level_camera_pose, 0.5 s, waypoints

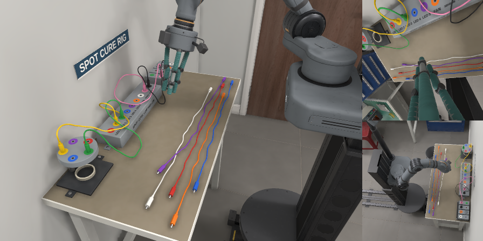R -45 460 783, -24 93 -27, -10 25 96, 24. Base. Camera 632, -1 61 80, 100 1 0
R489615446476593473490525596024 B500500500

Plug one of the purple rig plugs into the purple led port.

R491632415467579449528560575024 B499500500
